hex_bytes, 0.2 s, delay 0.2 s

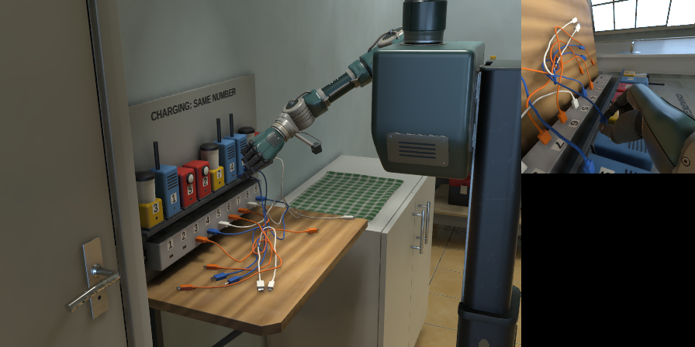R -54 442 1446, -70 70 14, -22 -3 -97, 0, tips 16 36 125, 16 57 126, 7 45 63, -10 43 56, -22 42 51. Base. Camera 625, -1 29 96, 100 3 0

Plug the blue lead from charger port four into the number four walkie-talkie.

8127FE8088B28578D0FFE7F07FD800800800800800800800800800800800800800800800800
